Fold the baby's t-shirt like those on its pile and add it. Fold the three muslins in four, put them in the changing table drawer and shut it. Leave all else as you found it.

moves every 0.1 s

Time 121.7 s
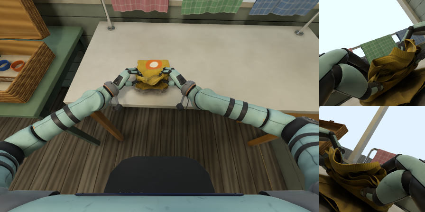C561 R504609346434559546473424559004t514532603i517549605m503549604e604591278 L480610346567558546473577442004t514468604i518451605m504453604e391596263 E500554

L500498499
Rt503528486i500481491 Lt502472486i498521491m500508497
R500499500t502524489i500483493m500492497 L500498500t501477490i499517493m499506498
R500499501t502523490i501484494m500493497 L501498500t501479491i498516494m499505498
R499498501t502517493i500488495m501495498 L501498501t500484493i497511495m500503498
R499498501t499505498i498496498m501499499 L501498501t499494498i498503498m500500499
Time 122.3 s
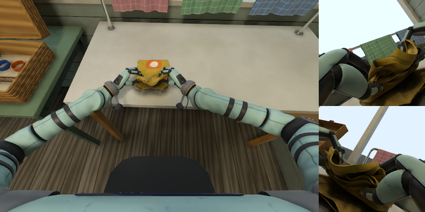C561 R504610347434559546473424559004t514532604i520549605m503549605e604591279 L480609346567558546473577442005t514469604i518452606m503452605e392596263 E500554

R500498501t498494500i499504500m500505500 L501498501t499505500i500495500m500494501
R500498501t499495500i500502500m500503500 L501498501t499503500i500497500m500497501
Rt499490500i500508500m500508500 L501498500t499509500i499492500m500492501
R499497500t499490500m500506500 Lt499509500m500494500
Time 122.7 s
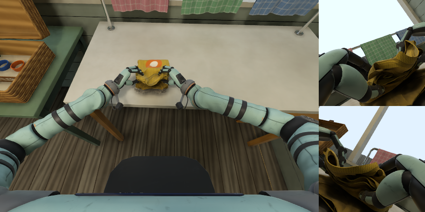C561 R504609348434560546473424559015t513526604i518553605m504554605e603591279 L481609347567558546473577442015t513474604i518447605m503447606e392595264 E500554

Rt500494500i500504500m500504500 L500498499t500506500i500496500m500496500
R500498499t500499500 Lt500501500
hold
Rt500499500i500502500m500502500 Lt500501500i500497500m500497500
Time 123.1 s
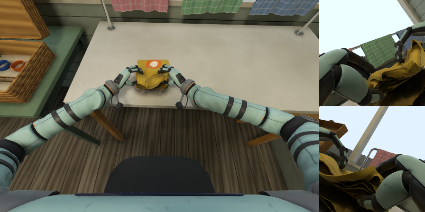C561 R504609348434560546473424559025t513520604i518558605m504558605e603590280 L481609347567558546473577442024t512480604i518443605m503443605e392595264 E500554

Lt500502500
R501498499i500502500 L500497499
hold
R501498498t500497500i500503500m500503500 L499498499t500503500i500498500m500498500
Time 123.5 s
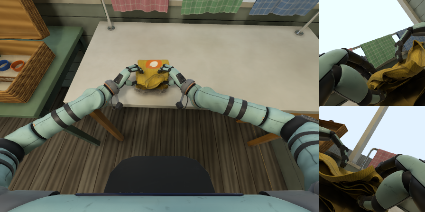C561 R504609348434560546473424559028t512519604i518560605m504560605e603590279 L480609347567558546473577442028t512481604i518440605m503440605e391595264 E500554

R507497496 L494498496i500497500m500497500
R514497493t500497500i500503500m500503500 L487497493i500498500m500498500
R518497491t500497500i500503500m500503500 L483496490t500503500i500497500m500497500
R520496490t500497500i500503500m500503500 L480496490
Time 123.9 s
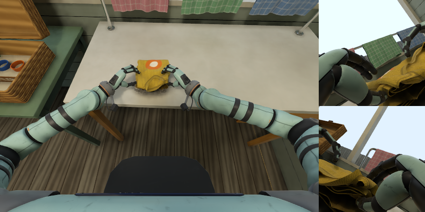C561 R509608345434560546473424560035t512516604i518563605m504563605e608589276 L475608345567558546473577442034t512484604i518437605m503437606e389595259 E500554

R520495490e514499483 L480496490t500503500i500498500m500498500
R519495491 L482496490m500498500
R517495492 L484494491i500499500e493499485
R515493492 L486493492
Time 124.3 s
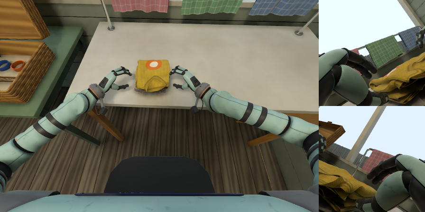C561 R517607342434560546473424559038t512514604i518565605m503565605e614588269 L468607342567559546473577442039t512486604i518435605m503435606e386596251 E500554

R513491493 L488491493499500501500
R511489494499499499500 L489488494
R509486495497499497500 L490486494498501502500
R509483495497499497500 L492484494497502503500
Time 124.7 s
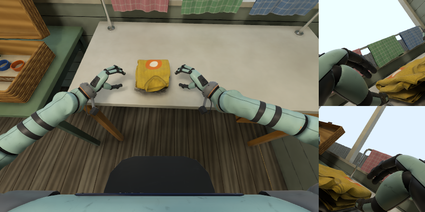C561 R522603340434561544472425560039t512514604i518565605m503565605e620580269 L462603339566560545472575441039t512486604i518435605m503434606e380588250 E500554

R508481495496498496500 L493481496496502504500
R506479496495498495500 L494478496495502505500
R505478497495498495500 L495477497495502505500
R504478497495497495500 L497478497495502505500
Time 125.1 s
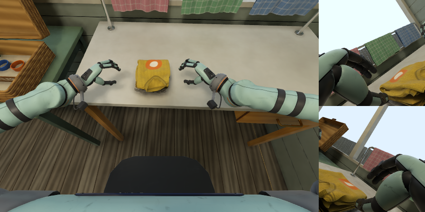C561 R526594338438569538465433565039t512514604i518565605m503565605e624562273 L459594337563568538465568436039t512487604i518435605m503434606e372567256 E500554

R502481498495498496500 L499481498495502504500
R501486499496499497500 L499486499496502503500
R501491499498499498500 L499492498
L500496499
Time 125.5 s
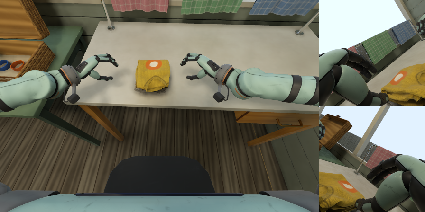C561 R526589337441574533460438568039t512514604i518565605m503565605e625551276 L458589336560573533460563433039t512487604i518435605m503434606e370553259 E500554

hold
hold
R501494504500502500500 L502493504500498501500
R502488509499503500500t500499500i500501500m500501500e496482508 L503487509500497501500
